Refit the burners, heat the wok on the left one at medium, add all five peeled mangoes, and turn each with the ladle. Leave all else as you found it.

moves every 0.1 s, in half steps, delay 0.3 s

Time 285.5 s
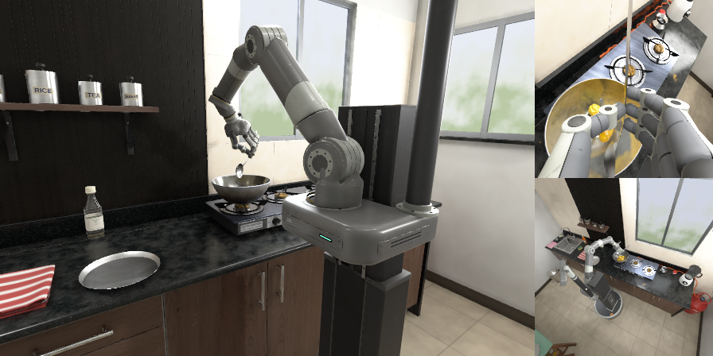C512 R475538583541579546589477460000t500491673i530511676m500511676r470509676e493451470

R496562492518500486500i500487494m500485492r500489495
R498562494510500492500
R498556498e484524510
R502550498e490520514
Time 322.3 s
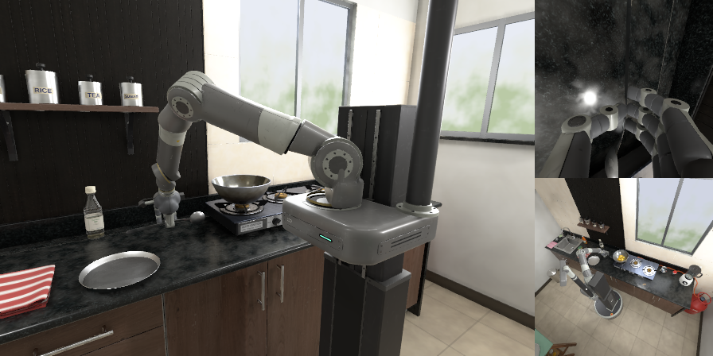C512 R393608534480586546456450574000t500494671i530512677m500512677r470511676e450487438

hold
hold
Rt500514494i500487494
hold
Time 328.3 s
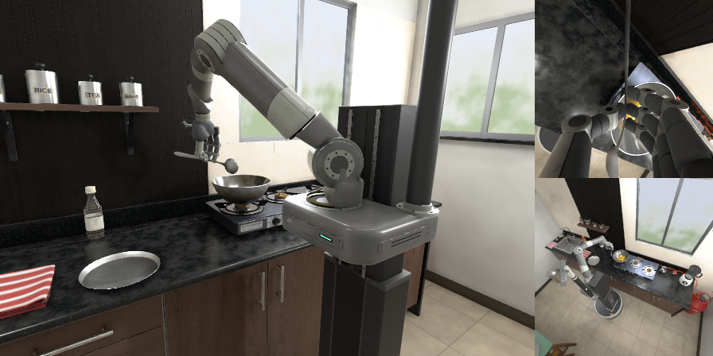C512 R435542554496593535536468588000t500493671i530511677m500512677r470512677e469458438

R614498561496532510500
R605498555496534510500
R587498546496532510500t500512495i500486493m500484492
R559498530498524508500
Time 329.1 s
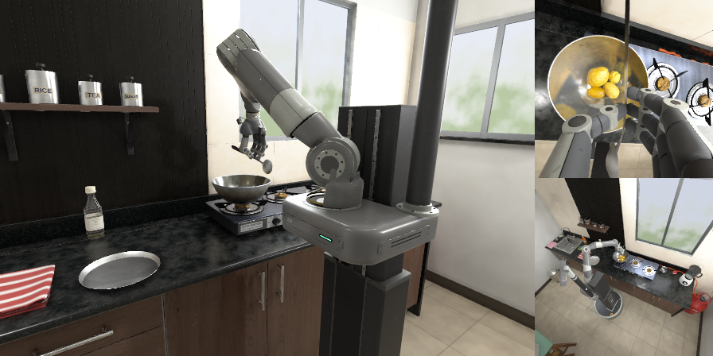C512 R480542578497595530576483563000t500493672i530511677m500512677r470512677e478457460

hold
hold
R484494500504480510500
R466492501508458518500
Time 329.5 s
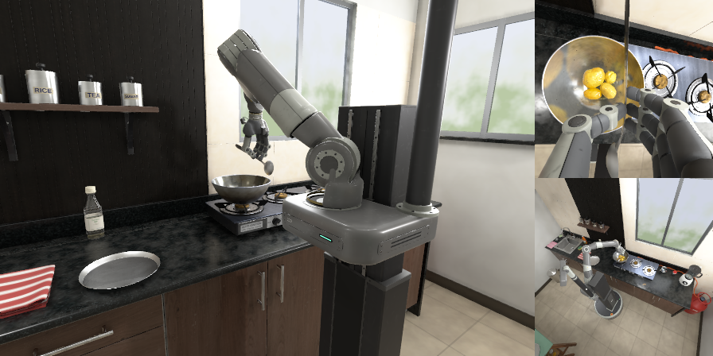C512 R482542579497595531578483560000t500493672i530511676m500512677r470511677e478458461

R460488501509448522500
R454486499509446524500
R450486501509444524500
R452486503511442526500
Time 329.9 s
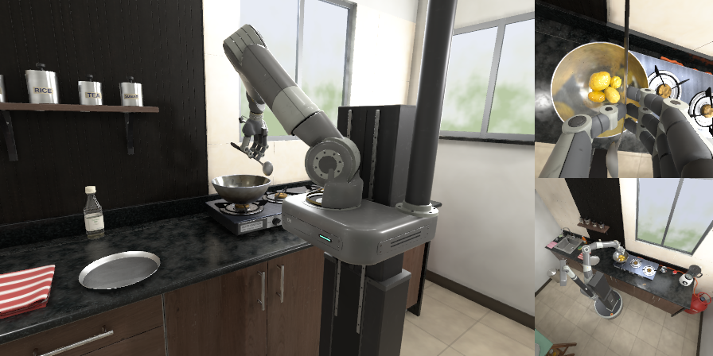C512 R478542579486594532569486571000t500493672i530511676m500512677r470511677e484453461

R450486503511442526500t500514494i500488495m500485493
R450488503511442526500t500516492i500488495m500485493r500488495
R452496503509442526500t500518490i500494499m500490497r500494499
R460508505509446528500m500487496
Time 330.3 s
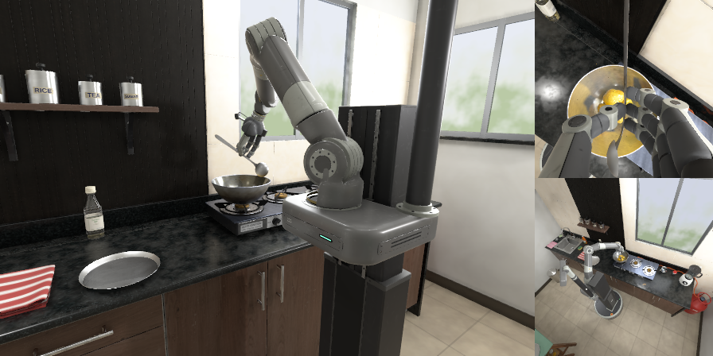C512 R467539579456586526535490593000t500492673i530510676m500511677r470510676e497447467

R472522507505462530500t500494505i500509507m500500502r500510507
R488518504501484520500t500495505i500508506m500496501r500508506
R498506500m500495500
Rt500499500i500501501m500497499
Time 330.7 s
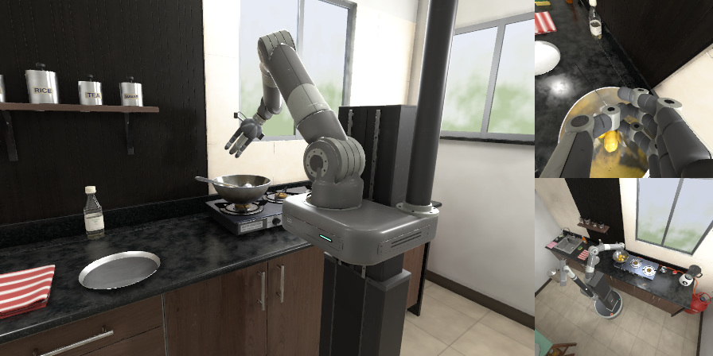C512 R456538579433574509496485599000t500496671i530499672m500512677r470499672e504452481

Rt500508496i500496498m500493497r500496498
R500502502t500504498i500498499m500496498r500498499
R500500500t500502500i500499500r500499500
Rt500501500i500501501
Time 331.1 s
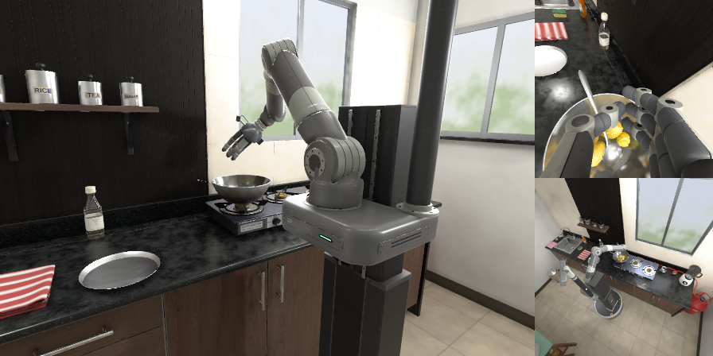C512 R454540580427568504490483598000t500491676i530506678m500512679r470507678e506455486

hold
Rt500501500i500501500m500497499
hold
hold
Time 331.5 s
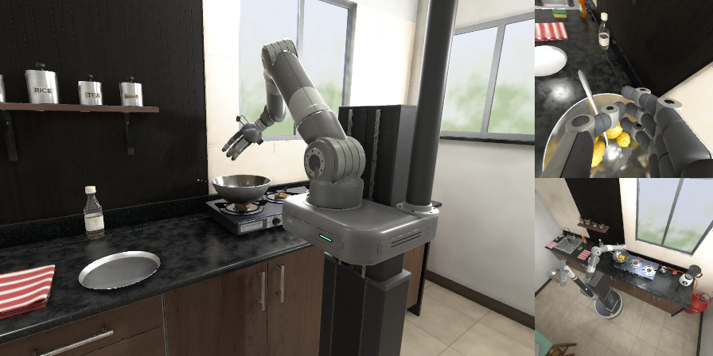C512 R454540580427568504490483598000t500492675i530505678m500512679r470505677e506455486

hold
hold
Rr500501500
hold
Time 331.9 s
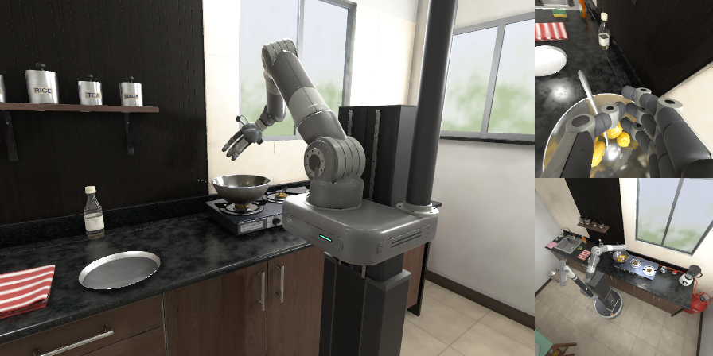C512 R454540580427568504490484598000t500492676i530505678m500512679r470505678e506455486

hold
hold
hold
hold
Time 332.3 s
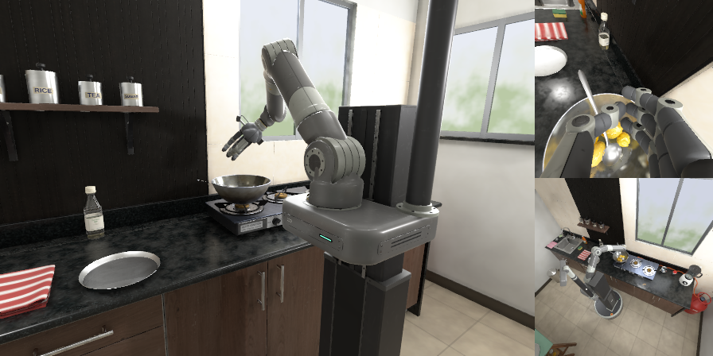C512 R454540580427568504490484598000t500492676i530505678m500512679r470506678e506455486

hold
hold
hold
hold
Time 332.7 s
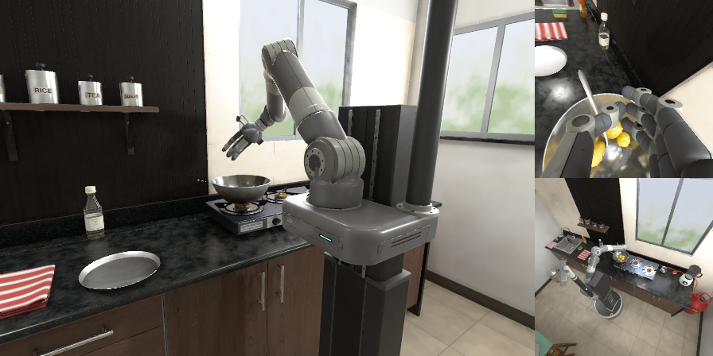C512 R454540580427568504490484598000t500492676i530505678m500512679r470506678e506455486

hold
hold
hold
hold
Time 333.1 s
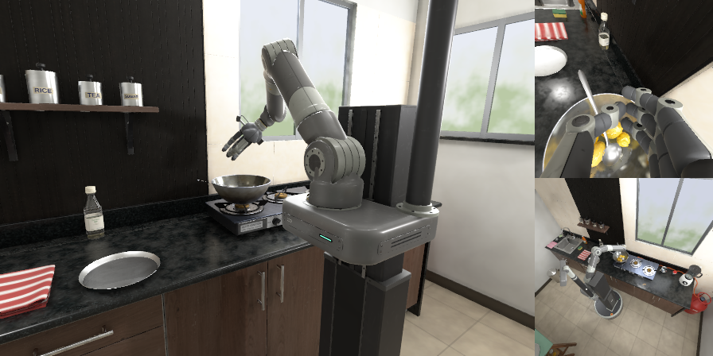C512 R454540580427568504490484598000t500492676i530505678m500512679r470506678e506455486

hold
hold
hold
hold
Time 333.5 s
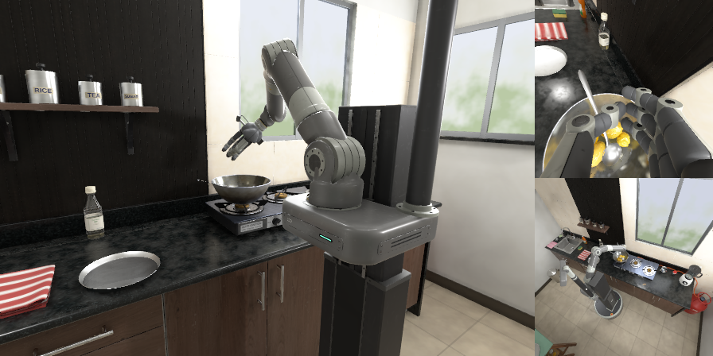C512 R454540580427568504490484598000t500492676i530505678m500512679r470506678e506455486

hold
hold
hold
hold
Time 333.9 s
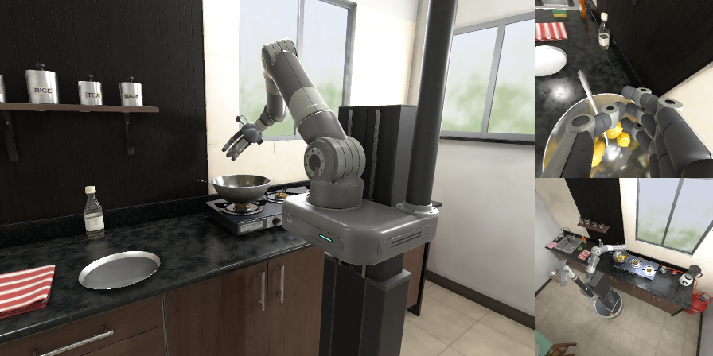C512 R454540580427568504490484598000t500492676i530505678m500512679r470506678e506455486

hold
hold
hold
hold
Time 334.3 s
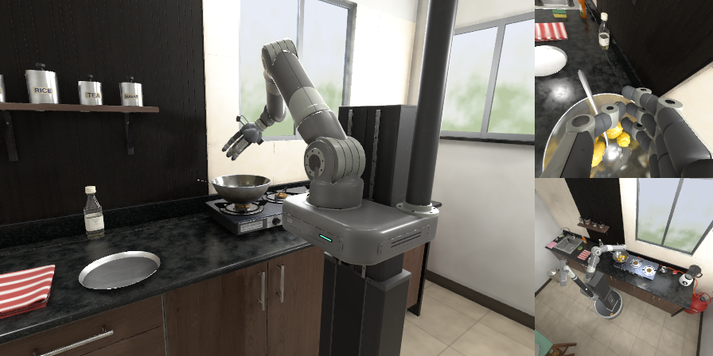C512 R454540580427568504490484598000t500492676i530505678m500512679r470506678e506455486

hold
hold
hold
hold
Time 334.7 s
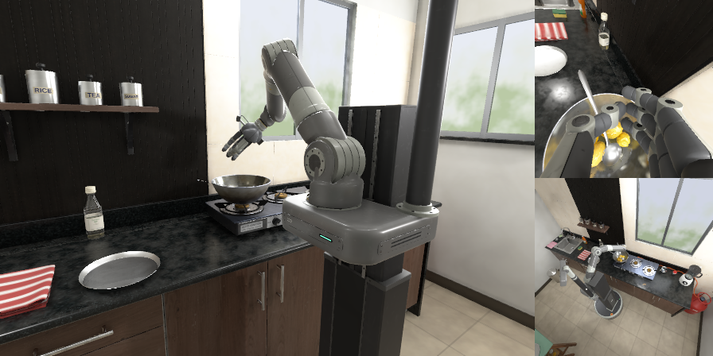C512 R454540580427568504490484598000t500492676i530505678m500512679r470506678e506455486

hold
hold
hold
hold
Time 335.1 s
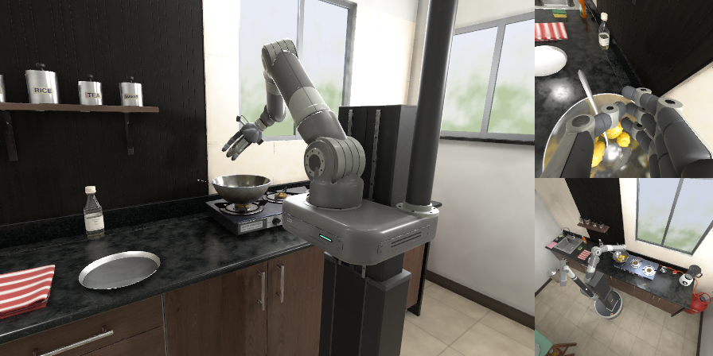C512 R454540580427568504490484598000t500492676i530505678m500512679r470506678e506455486

hold
hold
hold
R497502478510502498500
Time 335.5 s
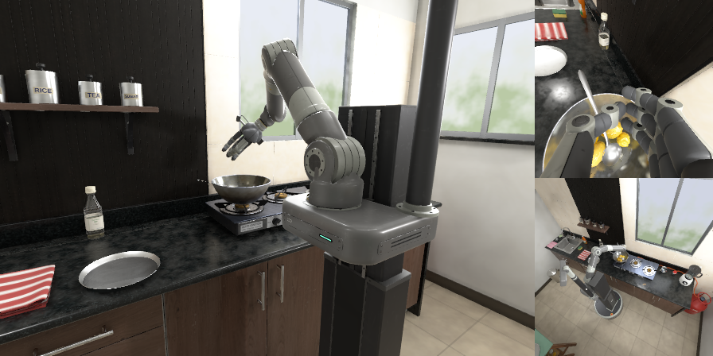C512 R454540580427568504490484598000t500492676i530505678m500512679r470506678e506455486

R495508456522502499500t500498500i500503501m500499499r500502501
R492510436532504499500t500490500i500511501m500506499r500510501
R490518430538506497500t500482500i500518500m500511499r500518500
R488526430540504495500t500482500i500517500m500512499r500517500
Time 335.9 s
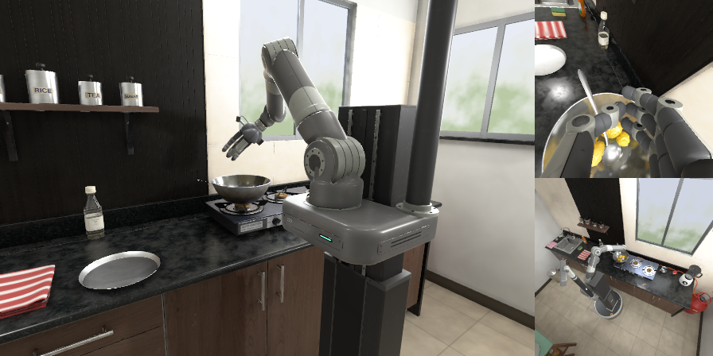C512 R454541579427568507491481598000t500492676i530505678m500512679r470506678e506453483

R488530434538504495500t500488500m500509500
R488530444534506497500
R489532452532504497500
R487534456530504497500e477498471
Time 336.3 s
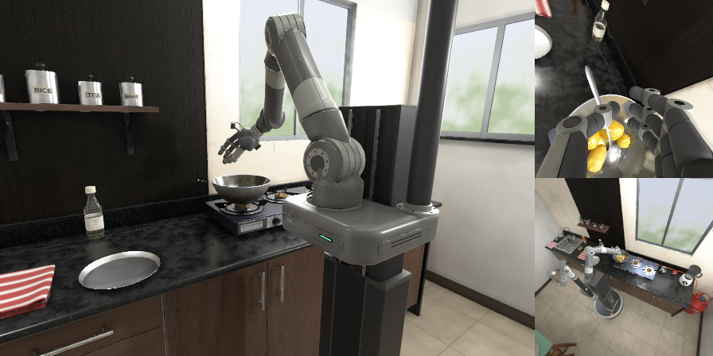C512 R452545564428564527493454589019t500478676i530520678m500521678r470521678e510441466

R485536460530504497500e451508473
R483538462532504497500e439516478
R487536470530504497500e432524482
R491532476524504497500e434528486
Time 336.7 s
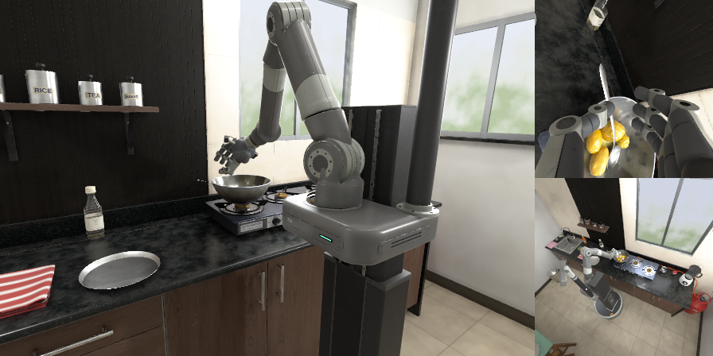C512 R449552553431557545495434575029t500473676i530526678m500525678r470526678e509438458

R494520486516504498500
hold
R500500500
hold
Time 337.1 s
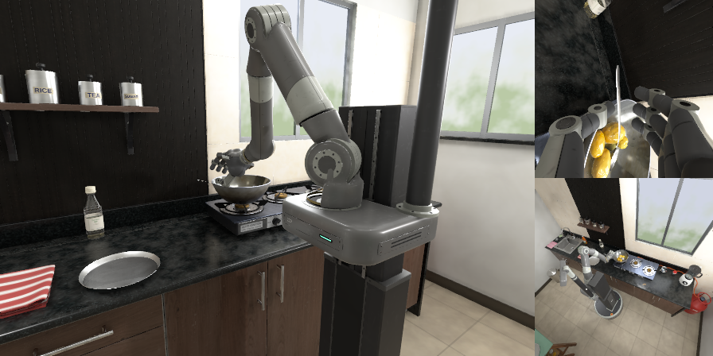C512 R447559546434547558494420559029t500473676i530526678m500526678r470526678e495443454

hold
hold
hold
hold
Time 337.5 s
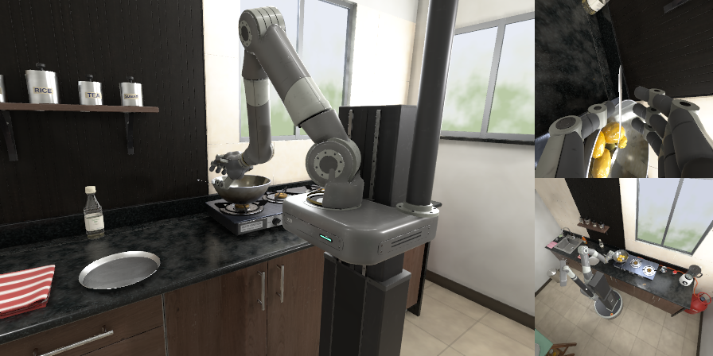C512 R446560545435546560495418557029t500473676i530526678m500526678r470526678e493444453

hold
hold
hold
hold
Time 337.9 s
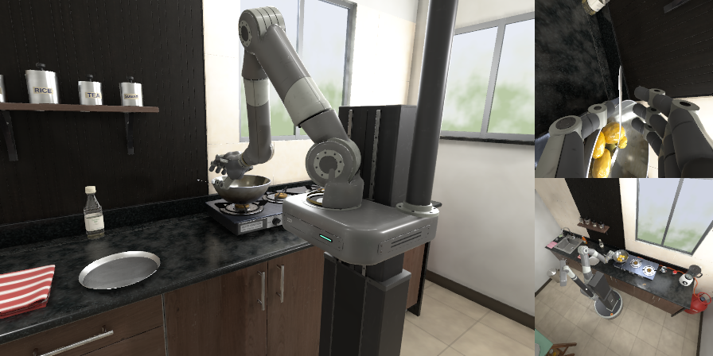C512 R446560545434546560495418557029t500473676i530526678m500526678r470526678e493444453

hold
hold
hold
hold
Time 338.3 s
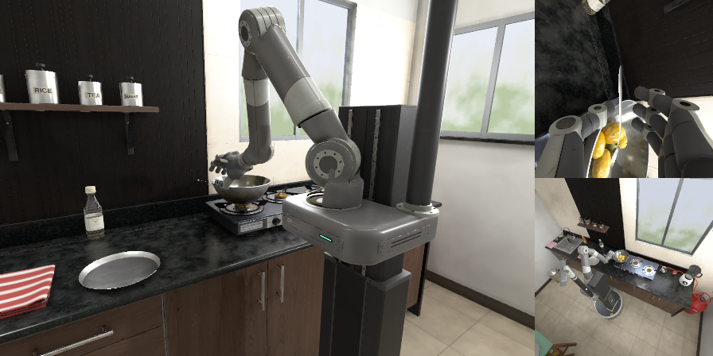C512 R446560545434546560495418557029t500473676i530526678m500526678r470526678e493444453

hold
hold
R490512508508502502500t500503500i500497500m500497500r500497500
R478526515514504504500t500505499i500497499m500497499r500497499
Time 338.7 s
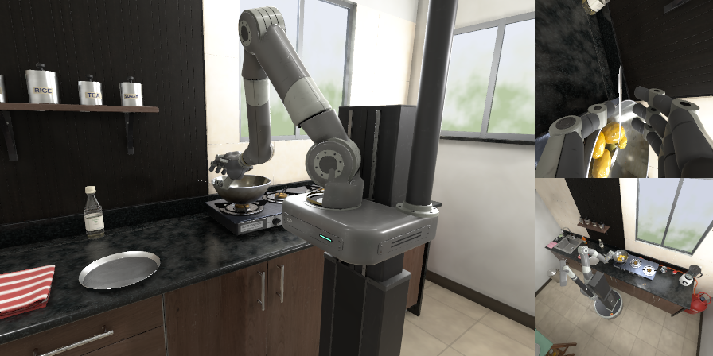C512 R446560545434546560495418557029t500473676i530526678m500526678r470526678e493444453

R469532519518506506500t500502500i500497500m500497500r500497500
R471530521518506506500t500505498i500497499m500497499r500497499e420566504
R478522517512504504500t500499500i500501500m500501500r500501500e432556494
R480514515i500500501m500500501r500500501e460536495
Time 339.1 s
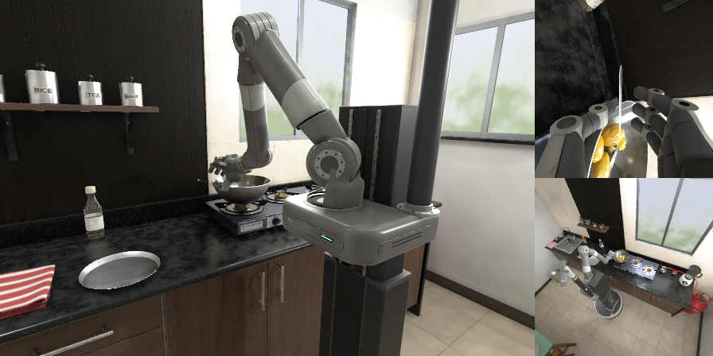C512 R444563547435542563497415553026t500475676i530524678m500524678r470524678e486448455

R484512518t500498501i500500501r500501500e480522503
R486510518e488514506
Re494506504
R496502500m500500499
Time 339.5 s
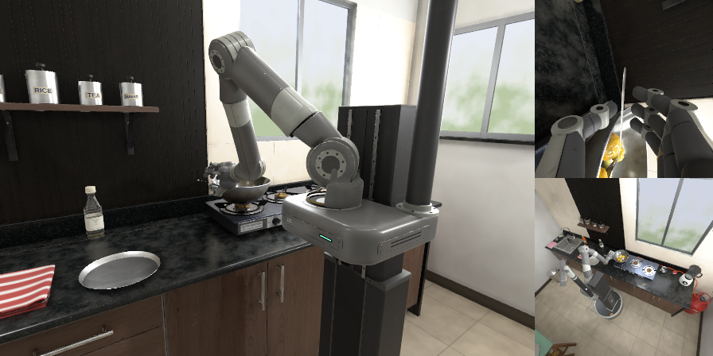C512 R438568551435534568501411545023t500476675i530523678m500523678r470523678e473460455

hold
Rt500504500i500495499m500495499r500497500
Ri500494499r500496500
Rt500505500m500496500
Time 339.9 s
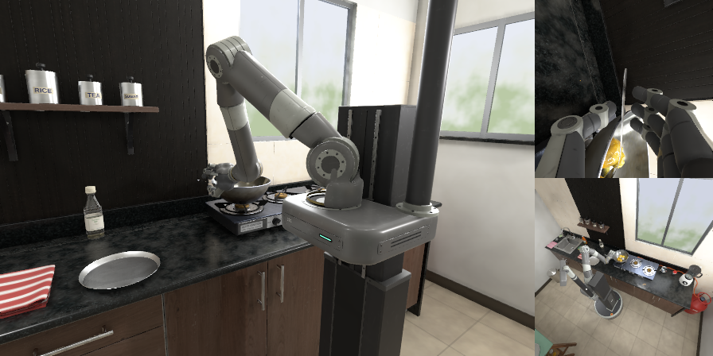C512 R436569554435534568501411545024t500475676i530522678m500522678r470523678e471462456

Rt500505500i500495500m500496500r500496500
Rt500504500i500496500m500496500r500496500
Rt500504500i500496500m500496500r500496500
Rt500504500i500496500m500496500r500496500
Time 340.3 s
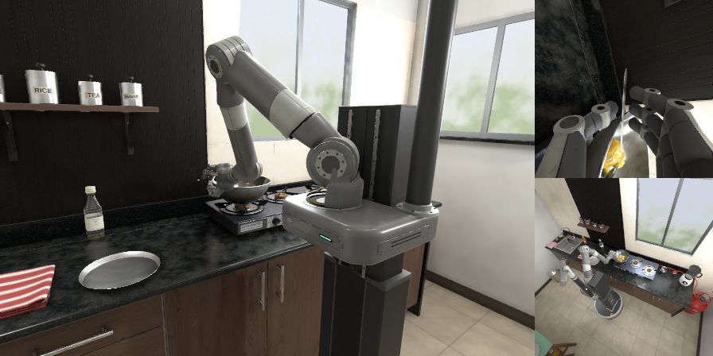C512 R436569554435534568501411545016t500478676i530517678m500518678r470520678e471462456

Rt500504500i500496500m500496500r500496500
Rt500504500i500496500m500496500r500496500
Rt500504500i500496500m500496500r500496500
Rt500504500i500501500m500496500r500496500
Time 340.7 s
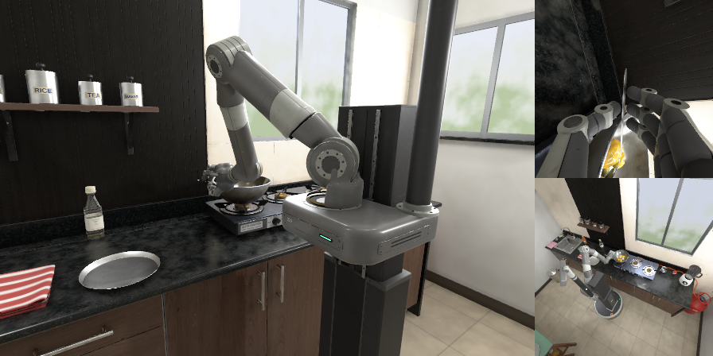C512 R436569554435534568501411545007t500483676i530513678m500514678r470515678e471462456

Rt500499500i500501500m500496500r500496500
Rt500501500i500499500m500499500r500501500
Rt500511495i500493497m500495497r500496498
Rt500522489i500487495m500490495r500491495
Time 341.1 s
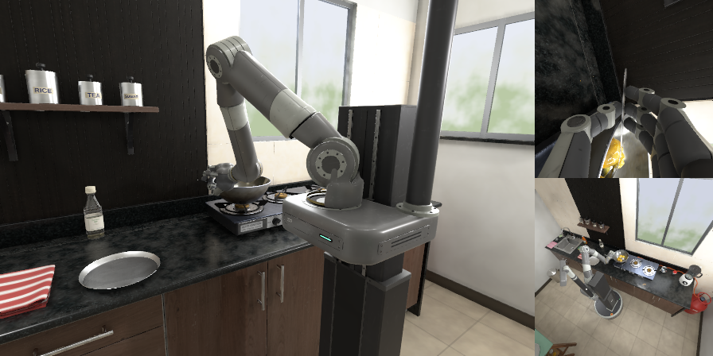C512 R436569554435534568501411545000t500487676i530510678m500510678r470511678e471462456

Rt500528485i500484493m500485493r500486494
Rt500525486r500486494
Rm500485493
hold
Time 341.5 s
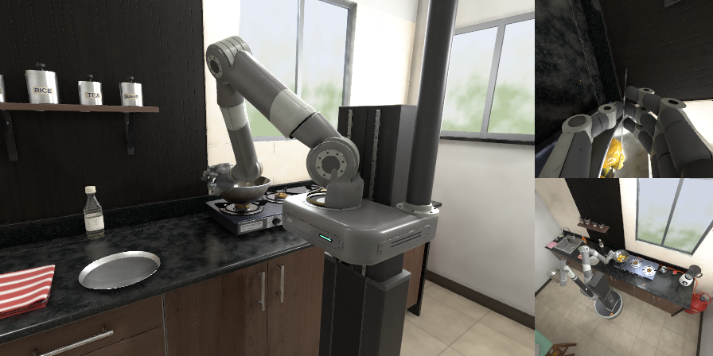C512 R436569554435534568501411545000t500489675i530509678m500509678r470509677e471462456

hold
R500496500
R502484500
R502472502
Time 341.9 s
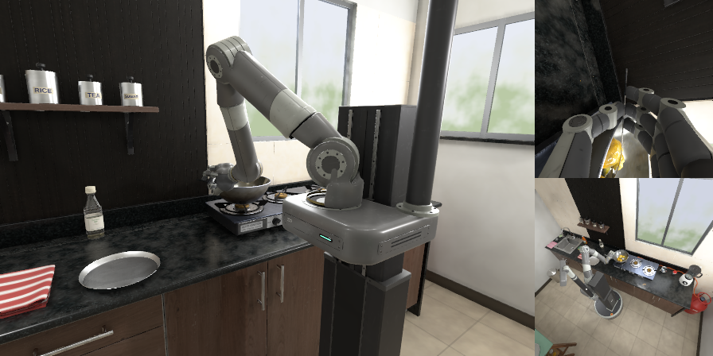C512 R436569554435534568501411545000t500490675i530509678m500509677r470509677e471462456

R500466502
R500466504
R500480504
R500492502
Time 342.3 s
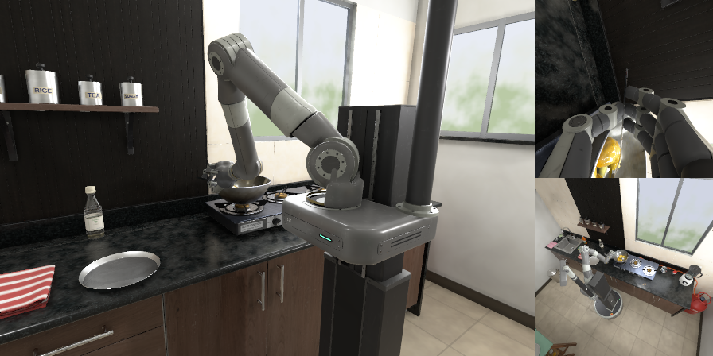C512 R436566554435534568501411545000t500490675i530509678m500509677r470509677e473459455

hold
hold
hold
hold
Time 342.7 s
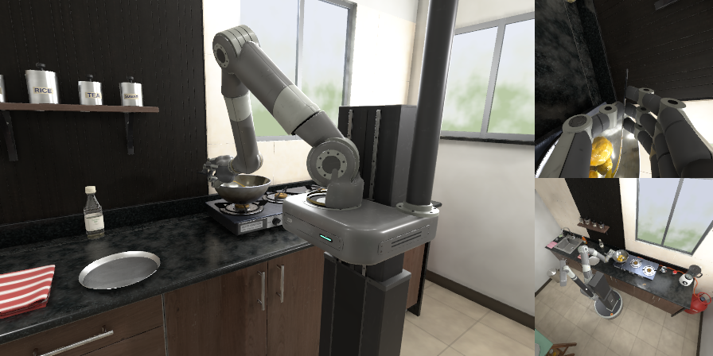C512 R436562555435534568501411545000t500490675i530509678m500509677r470509677e476456453

R498474510492506502500e532472497
R493450522484510504500e560450492
R495438528480510505500
R495438530478510507500
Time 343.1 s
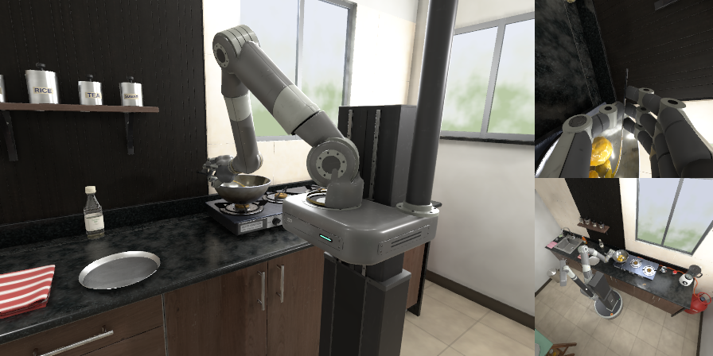C512 R436561555435534568501411545000t500490675i530509678m500509677r470509677e476456453

R493438534478510507500
R495440536478510507500
R499444540478510507500
R499450542476510507500
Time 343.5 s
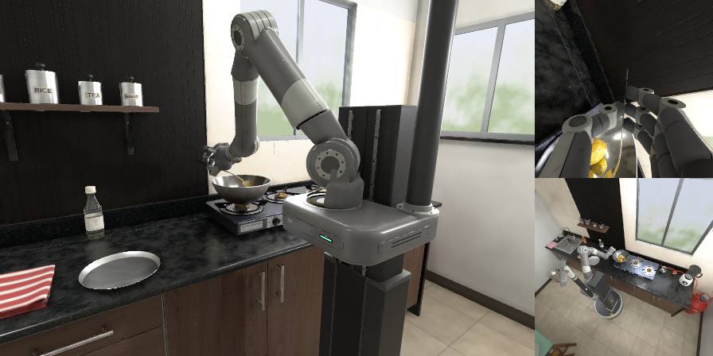C512 R435550560439541568510419557000t500490675i530509678m500509677r470508677e490445452

R501460540476510507500
R503470536476510507500
R503474532478510507500
R505478530480508507500e537498533
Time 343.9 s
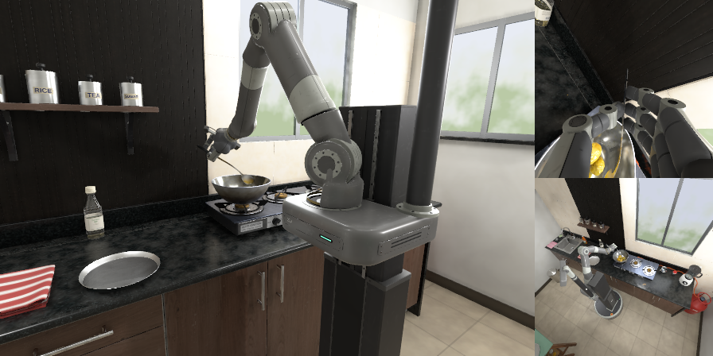C512 R434538569441549565519431570000t500490675i530509678m500509677r470508677e501440454

R503482528482508508500e529500531
R505482530484508508500e509506520
R503482532482508508500e486510512
R503482534478508507500e470514509
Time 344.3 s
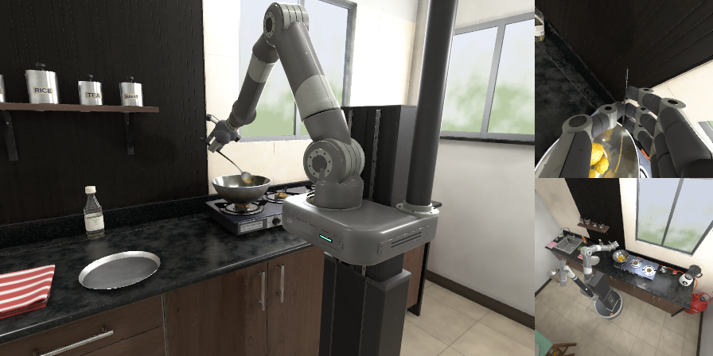C512 R435532576443555561528443578000t500490675i530509678m500509677r470509677e510439461

R505480538476510507500
R509478546474512509500
R509474550472514509500
R509474552470514509500
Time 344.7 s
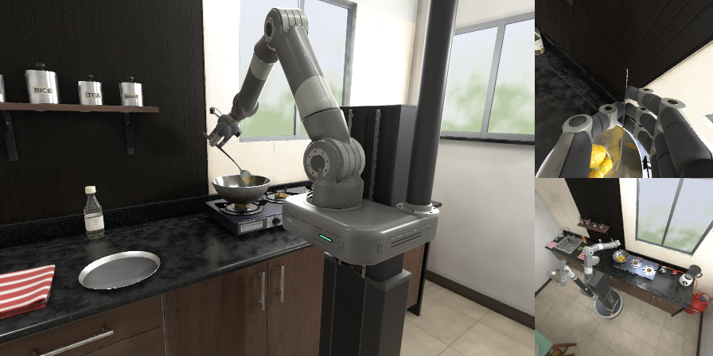C512 R436528584443561555537459583000t500490675i530509678m500509677r470509677e508441464

R507474550472512511500
R507476548474512511500
R505482536480510507500
R504490518490506504500
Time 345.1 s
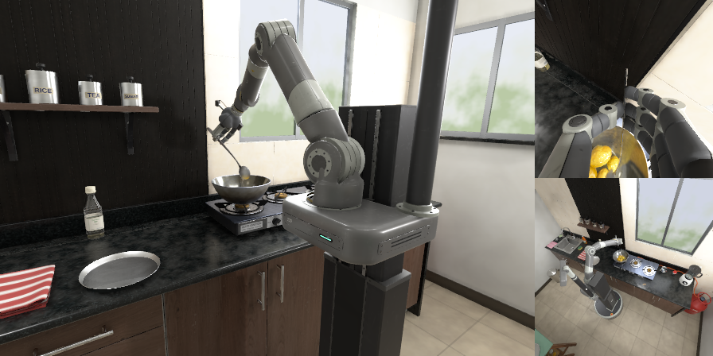C512 R437523595444568547547481586000t500490675i530509678m500509677r470509677e501447471

hold
hold
hold
hold
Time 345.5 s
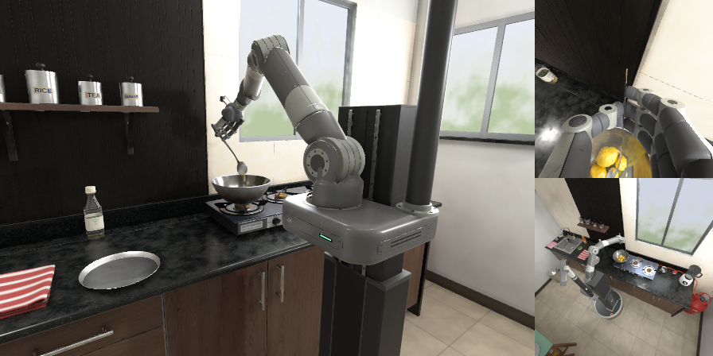C512 R438519603443572540554497584000t500490675i530509678m500509677r470509677e499454479

hold
hold
R512522498510506508500
R522546499520512517500
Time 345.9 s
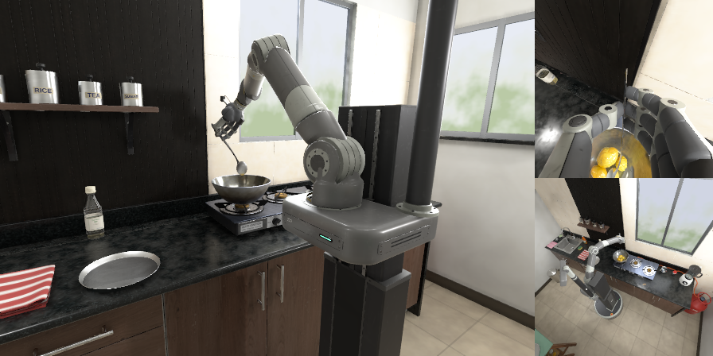C512 R438519602442571540554497584000t500490675i530509678m500509677r470509677e499454479

R524558497520514517500
R520560497516512512500
R512554498508508506500
R504542500
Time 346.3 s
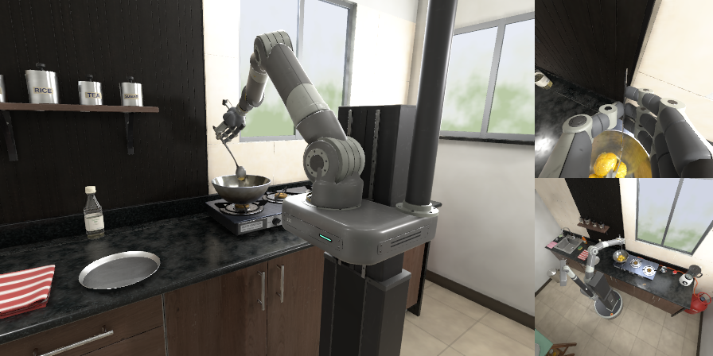C512 R440524603440564548558494581000t500490675i530509678m500509677r470509677e502451477

R500534498
R500532498
R500530500
R498530496502500498500
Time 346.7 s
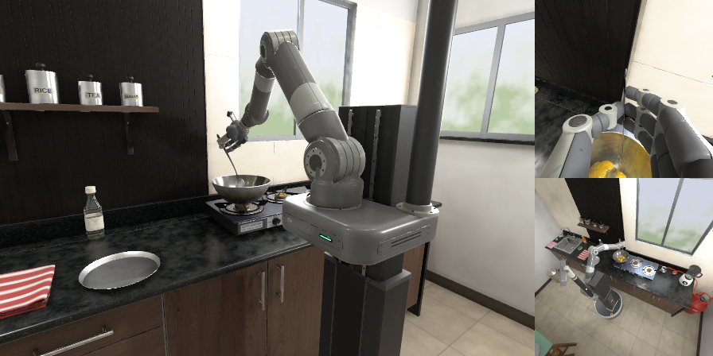C512 R443534603439557556563492577000t500490675i530508678m500509677r470509677e505450479

R483522478510492488500
R465512457521484479500
R461508447527484477500t500523487m500484492r500485493
R466514443529484477500
